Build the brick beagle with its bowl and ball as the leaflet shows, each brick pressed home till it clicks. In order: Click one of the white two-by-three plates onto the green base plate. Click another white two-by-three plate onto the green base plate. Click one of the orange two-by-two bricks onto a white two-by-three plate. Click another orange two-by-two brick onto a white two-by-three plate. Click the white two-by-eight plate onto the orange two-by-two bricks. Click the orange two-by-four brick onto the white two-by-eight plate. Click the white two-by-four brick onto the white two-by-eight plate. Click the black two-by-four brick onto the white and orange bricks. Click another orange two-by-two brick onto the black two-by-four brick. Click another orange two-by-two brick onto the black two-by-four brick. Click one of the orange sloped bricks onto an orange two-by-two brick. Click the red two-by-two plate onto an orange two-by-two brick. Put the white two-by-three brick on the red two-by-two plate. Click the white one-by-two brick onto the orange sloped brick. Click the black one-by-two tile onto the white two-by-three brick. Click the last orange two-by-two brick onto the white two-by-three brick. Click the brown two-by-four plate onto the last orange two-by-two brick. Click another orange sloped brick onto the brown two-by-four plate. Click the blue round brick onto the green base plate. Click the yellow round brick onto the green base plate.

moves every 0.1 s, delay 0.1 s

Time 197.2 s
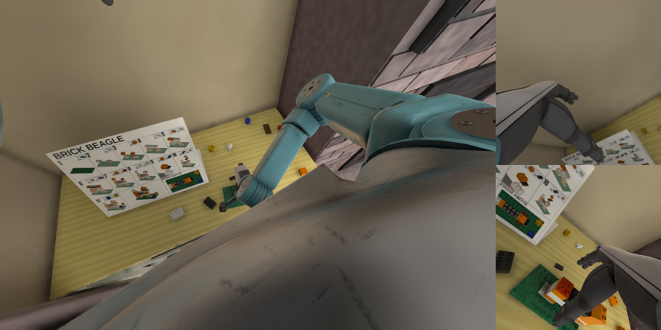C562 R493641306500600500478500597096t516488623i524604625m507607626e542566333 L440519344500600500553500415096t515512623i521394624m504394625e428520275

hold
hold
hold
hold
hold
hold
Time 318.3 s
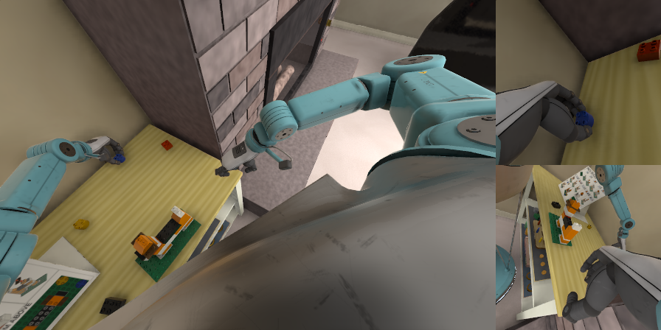C562 R491614305500600500402500479030t516516607i516578608m506543574e583553329 L370636333500600500523500403028t515477625i524434626m507434626e400566246

Lt501494499i499504499m500502499
Lt502482496i498508497m499506497
L500499500t503472492i498512496m499509495
L500494500t502474492i498512496m499510495
L501488497t502474491i498514495m500512495
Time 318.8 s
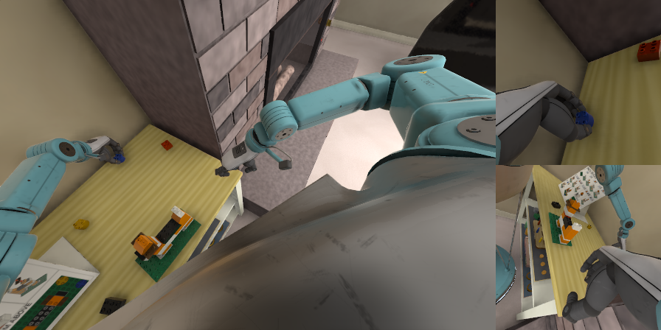C562 R491614305500600500402500479030t516516607i516578608m506543574e583553329 L370635333500600500523500403024t515475624i524436626m506436625e399566245

L507486486500502500500t502474491i498515495e479499473
L515488473500503500500t502473491
L521492461500504500500t502471490i498516495m499513495
L526496454499505499500
L527499452499505499500
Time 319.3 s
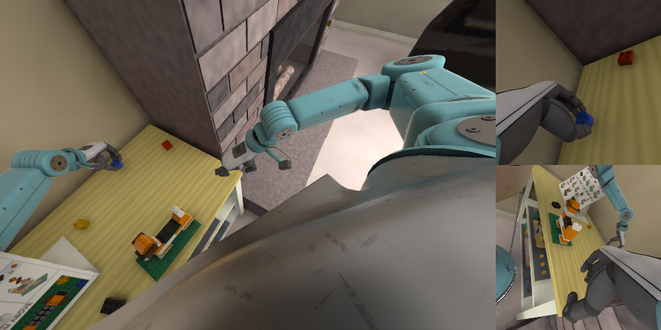C562 R491614305500600500402500479030t516516607i516578608m506543574e583553329 L377630320499600500518501402024t515474624i524436626m506436625e389567229

L527500452500505499500m500514494
L527500452500505499500
L527500452500505499500e491492456
L524502456500505499500
L520504463499504500500
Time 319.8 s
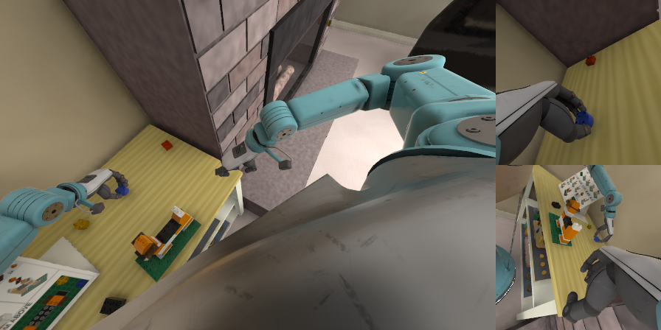C562 R491614305500600500402500479030t516516607i516578608m506543574e583553329 L392630295500600501510501400023t514475624i525437626m507436625e382566203

L514506475499503500500
L508506486
L504504494t505471490
L501502498
hold
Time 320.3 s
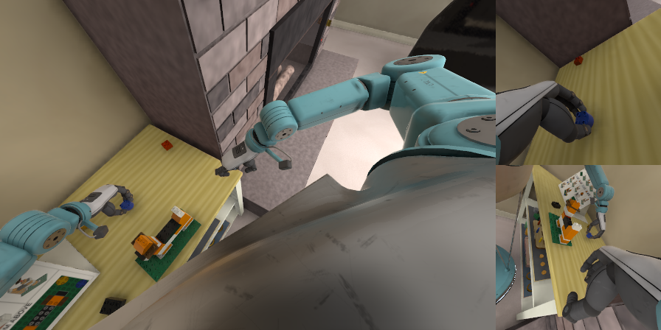C562 R491614305500600500402500479030t516516607i516578608m506543574e583553329 L397632285500600500506500400023t514475624i525437626m507436625e382565193

hold
hold
R500496500e502500497 L500496501e502498499
R500489500e504497493 L500488501e505495497
R500482500501500501500e504491491 L500481500e507489496
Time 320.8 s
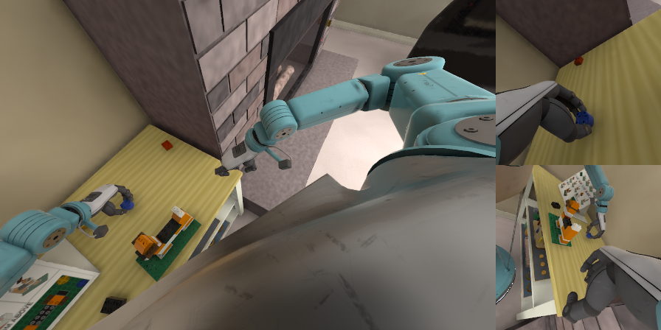C562 R490614305500600500402500479030t516516607i516578608m506543574e583555329 L397632286500600500506500400024t515475624i525437626m507436625e383566193

R500476500e504486491 L500476499e507485496
R500472500e503484492 L500472500501500500500e506483496
R500474500e502484493 L500474500e506483496
R500479500e501484494 L500478500e506484498
R500480500e501484494 L500480500e506484499
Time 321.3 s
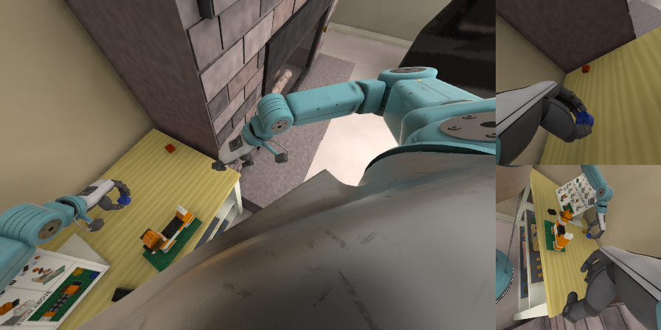C562 R488612309499600501402499479030t516516607i516578608m506543574e582559329 L394630289500600501506501400024t515475624i525437626m507436625e383569195

R500479500e501484494 L500480500e506484499
R500480500e501484494 L500480500e506484499
R500481500e501485494 L500481500e506485500
R500483500e501487493 L500483500499500500500e507486500
R500488500499500500500e500491492 L500489499e508490500
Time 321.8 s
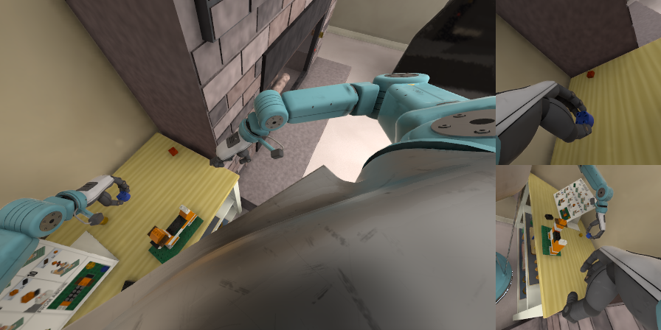C562 R486613312499600501402499479030t516516607i516578608m506543574e581562328 L392631292500600501506501400024t515475624i525437626m507436625e384572197

Re500498494 L500496500e506497500
R500500500
hold
hold
hold
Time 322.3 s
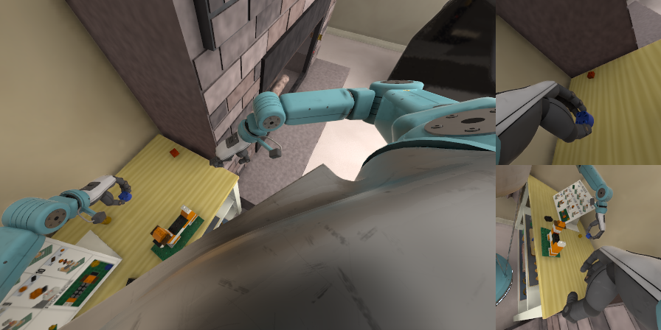C562 R485615313499600500402499479030t516516607i516578608m506543574e580564327 L392633293500600500506500400024t515475624i525437626m507436625e386574198

L503499495500501500500
L507500488
L513501476500502500500
L519502466500504500500
L523502458500505500500
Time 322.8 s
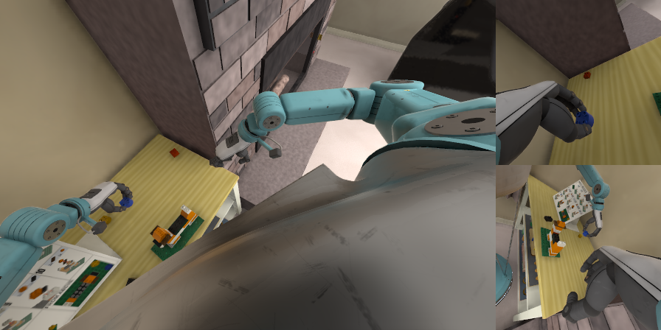C562 R485614313499600500402499479030t516516607i516578608m506543574e580564327 L396633286500600500503500400024t515475624i525437626m507436625e386573193

L525502455500505500500
L525503454500504499500
L525504454500504499500
L523507458499505500500
L520512465499504500500
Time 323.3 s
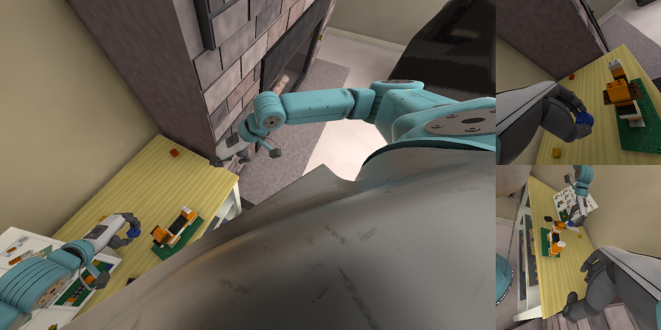C562 R485614313499600500402499479030t516516607i516578608m506543574e580563327 L409635262500600500495500400024t515475624i525437626m507436625e386563174

L512522478
L506533490500501499500
L502540497
R500500500 L500540499
L500532500
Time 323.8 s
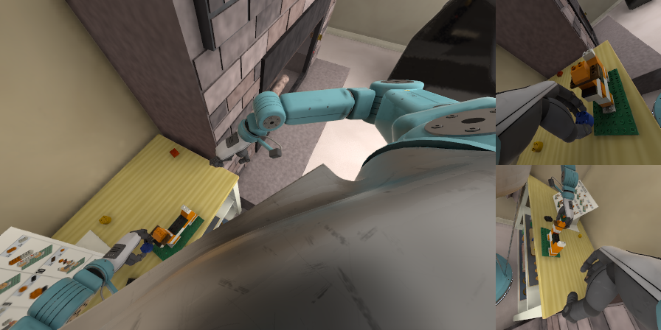C562 R485614313499600500402499479030t516516607i516578608m506543574e580563327 L414651253501600500492500400024t515475624i525437626m507436625e390566169

L500522500
L500512500500500501500t505471490i497516494m499513495
L500505501
hold
hold
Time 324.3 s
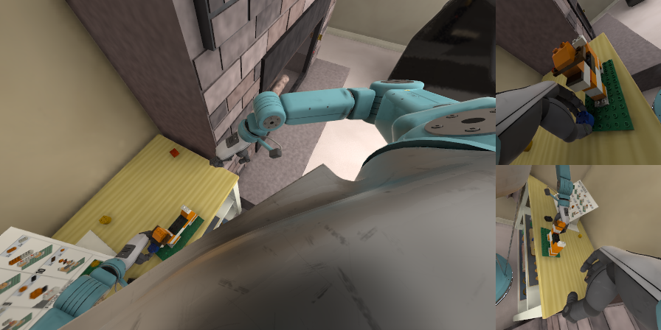C562 R485614313499600500402499479030t516516607i516578608m506543574e580563327 L414659254500600500492500400023t516475624i525437626m507436625e394573171

hold
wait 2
L499503499
L499506498500499500500
L500505498
L499503500
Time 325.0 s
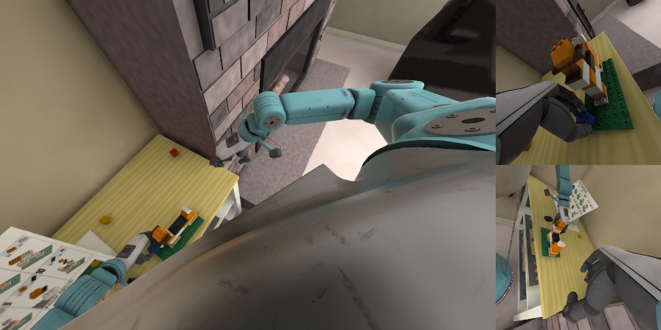C562 R485614313499600500402499479030t516516607i516578608m506543574e580563327 L414660253500600500492500400023t516475624i525437626m507436625e394573171

L499503502
L499503503
L499501501500499500500
L500500498
L501500498500501500500
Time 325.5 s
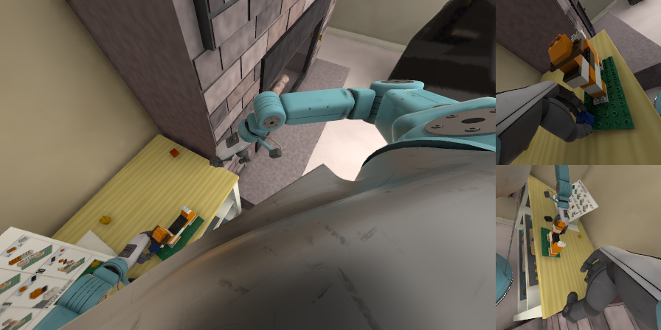C562 R485614313499600500402499479030t516516607i516578608m506543574e580563327 L413662254500600500493500400023t516475624i525437626m507436625e395574171

L501501500500502500500
L500504501
L500507500500499500500
L500509499
L500510499t502470490m499511496
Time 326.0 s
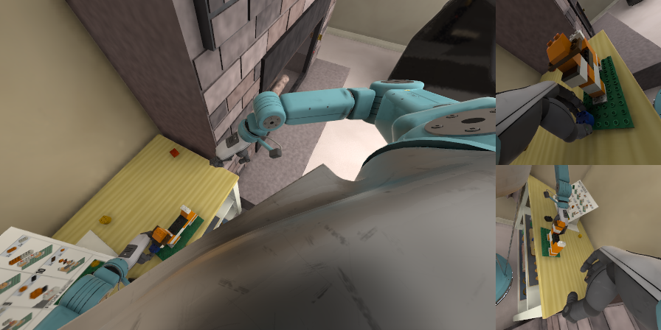C562 R485614313499600500402499479030t516516607i516578608m506543574e580563327 L413663254500600500493500400023t516475624i525437625m507437625e395575172

L500508499
Lt502470490i497514495m499512495
L500504499
L499500499
hold
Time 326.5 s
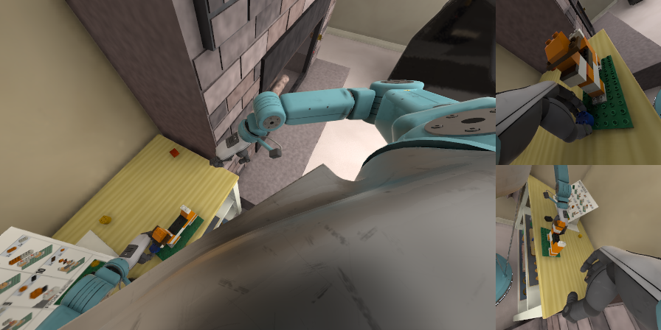C562 R485615313499600500402499479030t516516607i516578608m506543574e580564327 L414663254500600500493500400023t516475624i525437625m507437625e395575172

L500501500
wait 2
L500500500t502477494i498511497m499510496
L500499500t500492499i499504499m500503499
L500498500t500501500i500499500m500499500
L500497500t500501500i500499500
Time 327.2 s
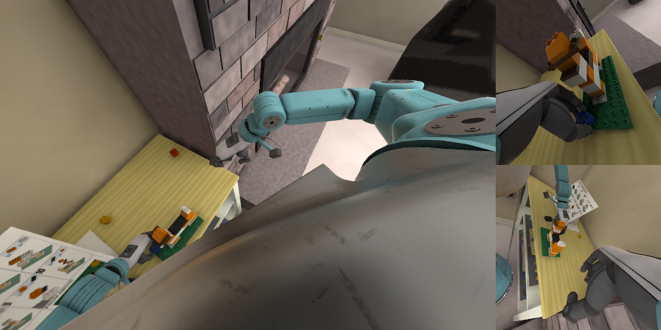C562 R485614313499600500402499479030t516516607i516578608m506543574e580563327 L414663253500600500493500400025t515476625i525436626m506436625e395575171

L500493500t500501500i500498500m500498500
L500486500t500502500i500498500m500498500
L499473500t500505499i500493499m500494499
L500461500t500509500i500488500m500489500
L500454500t500511500i499485500m500485500
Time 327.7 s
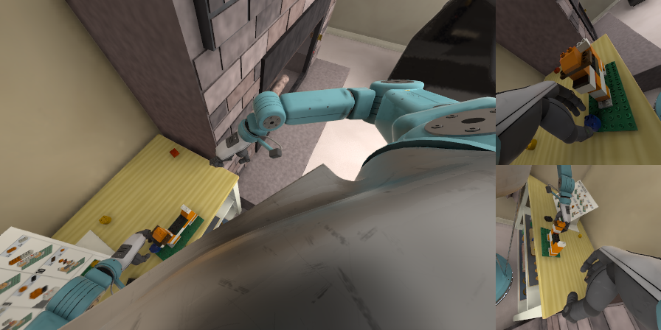C562 R485614313499600500402499479030t516516607i516578608m506543574e580563327 L413654254500600500493500400035t515480624i525431625m507431625e393571170

L500452500t500507500
L499458500
L496468502500497499500
L487483506500491500500
L478496510500485500500e498500502
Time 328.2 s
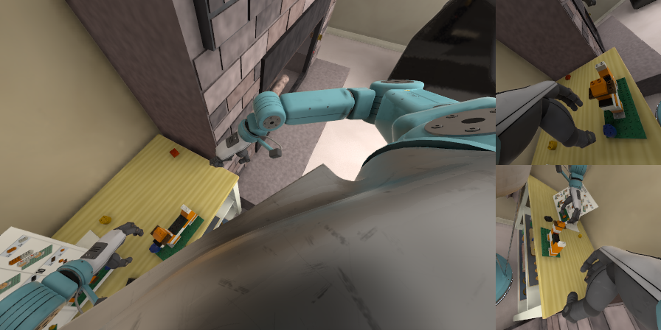C562 R485614313499600500402499479030t516516607i516578608m506543574e580563327 L412632254500600500496500400056t515489624i524418626m507418625e386556168

L469507514500479500500
L462513517500475500500
L459516518500473500500
L458516518500472500500
L458517518500471501500
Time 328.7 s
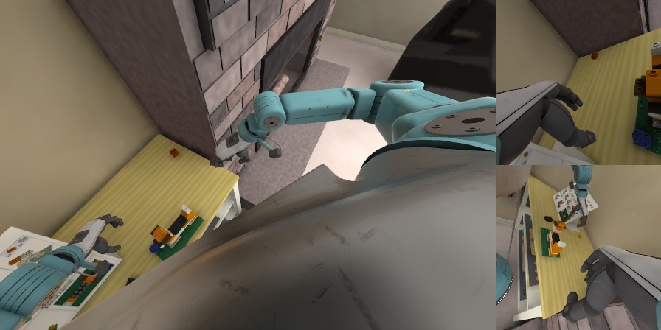C562 R485614313499600500402499479030t516516607i516578608m506543574e580563327 L393637262501600500538500408056t515489624i524418626m507417625e388564171

L459517519500472501500
L459517519500472501500
L459517518500472501500
L460517517500473501500
L462516517500474501500
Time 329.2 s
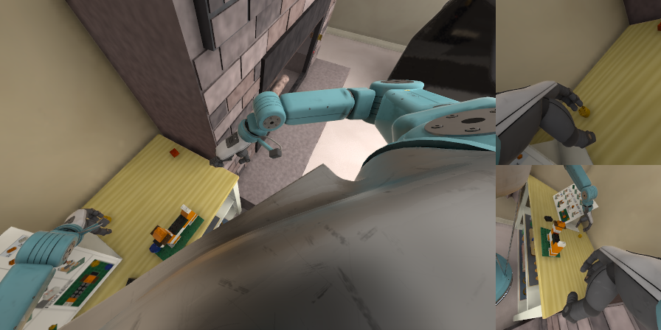C562 R485614313499600500402499479030t516516607i516578608m506543574e580563327 L371646272501600500580499440056t515489624i524418626m507417625e395581183

L468514515500478501500
L474512512500483501500
L483511508500488501500
L490510504500493500500
L496508502
